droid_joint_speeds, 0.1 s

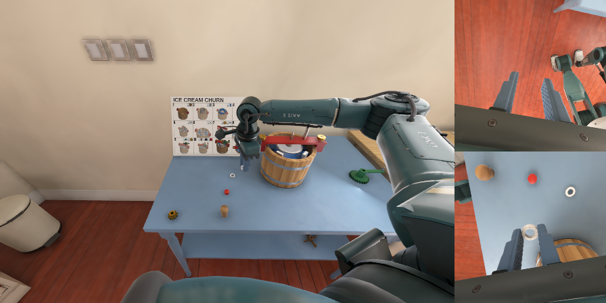R joints 93 52 -99 101 -89 83 146, 468 -253 161, -1 0 -100, 99 -14 -1, 22. L joints 122 69 -101 111 107 -104 16, 387 331 331, 0 0 -100, -44 -90 0, 34. Torso joints 362. Base. Head -23 39. Camera 108 -33 561, 72 -30 -63, -39 -92 0

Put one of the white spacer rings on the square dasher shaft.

[0.19, 0.35, 0.13, -0.42, 0.16, 0.36, -0.15, 0.90, 0.00, 0.00, 0.00, -0.01, 0.00, 0.00, 0.00, 0.69, 0.000, 0.000, 0.000, 0.00, 0.00, 0.00]
